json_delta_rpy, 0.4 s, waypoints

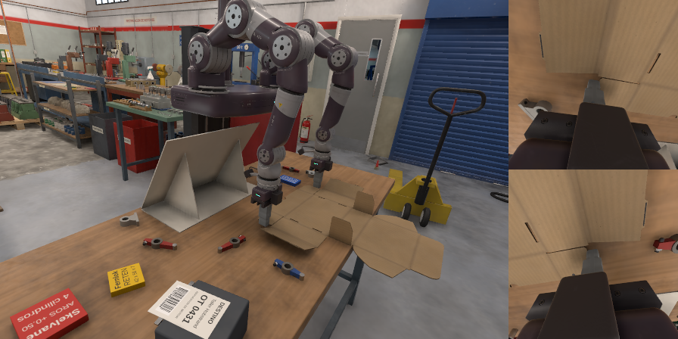R 313 -192 12, 0 -1 -100, -1 -100 1, 0. L 314 200 12, 0 1 -100, 0 -100 -1, 0. Base. Camera 699 -810 463, -54 76 -36, 80 60 7

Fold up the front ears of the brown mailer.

{"right": {"position": {"x": -0.5, "y": 5.4, "z": 13.5}, "rotation": {"roll": 0.3, "pitch": -0.2, "yaw": 0.4}}, "left": {"position": {"x": -0.3, "y": -4.9, "z": 13.4}, "rotation": {"roll": -0.6, "pitch": 0.3, "yaw": -0.1}}, "base": {"forward": 0.2, "left": 0.5, "turn_left": 0.0}}
